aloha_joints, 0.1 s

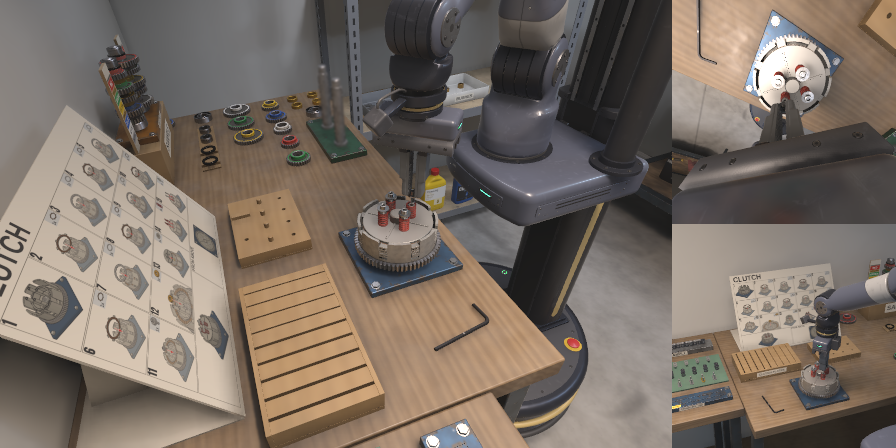R joints -29 22 99 0 59 -16, 393 187 1007, 0 0 -100, 71 -71 0, 9. Torso joints 525. Base. Camera 635 631 1344, -20 -75 -63, -95 31 -8
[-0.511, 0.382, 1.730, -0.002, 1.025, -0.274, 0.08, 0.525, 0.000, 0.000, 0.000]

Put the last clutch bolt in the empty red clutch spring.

[-0.507, 0.383, 1.730, -0.001, 1.025, -0.278, 0.00, 0.525, 0.000, 0.000, 0.000]
